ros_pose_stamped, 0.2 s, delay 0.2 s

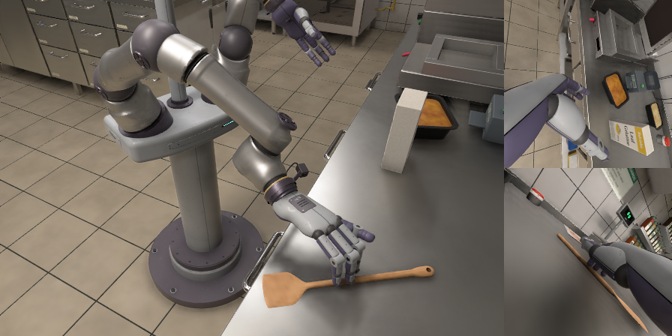R 771 -150 -8, 51 -7 -86, 86 -1 52, 0, tips 71 105 88, 27 98 126, 6 104 133, -16 97 127. L 385 217 203, 91 -11 -39, 18 -74 64, 106, tips 17 12 136, 28 -115 137, 6 -116 138, -18 -116 134. Camera 997 -509 549, -61 48 -63, 63 77 -2
right_pose: {position: {x: 0.7713, y: -0.1498, z: -0.0078}, orientation: {x: 0.692, y: 0.669, z: 0.166, w: 0.211}}
right_gripper: {position: 0.0000}
right_thumb: {thumb_x: 0.0709, thumb_y: 0.1052, thumb_z: 0.0876}
right_index: {index_x: 0.0271, index_y: 0.0980, index_z: 0.1263}
right_middle: {middle_x: 0.0055, middle_y: 0.1036, middle_z: 0.1335}
right_ring: {ring_x: -0.0160, ring_y: 0.0965, ring_z: 0.1271}
left_pose: {position: {x: 0.3848, y: 0.2167, z: 0.2026}, orientation: {x: 0.789, y: 0.267, z: 0.499, w: 0.239}}
left_gripper: {position: 0.1056}
left_thumb: {thumb_x: 0.0165, thumb_y: 0.0121, thumb_z: 0.1358}
left_index: {index_x: 0.0284, index_y: -0.1149, index_z: 0.1373}
left_middle: {middle_x: 0.0055, middle_y: -0.1156, middle_z: 0.1378}
left_ring: {ring_x: -0.0176, ring_y: -0.1161, ring_z: 0.1338}

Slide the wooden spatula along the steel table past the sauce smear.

right_pose: {position: {x: 0.7667, y: -0.1380, z: -0.0084}, orientation: {x: 0.693, y: 0.670, z: 0.166, w: 0.210}}
right_thumb: {thumb_x: 0.0708, thumb_y: 0.1054, thumb_z: 0.0874}
right_index: {index_x: 0.0271, index_y: 0.0978, index_z: 0.1262}
right_middle: {middle_x: 0.0055, middle_y: 0.1006, middle_z: 0.1335}
right_ring: {ring_x: -0.0157, ring_y: 0.0964, ring_z: 0.1271}
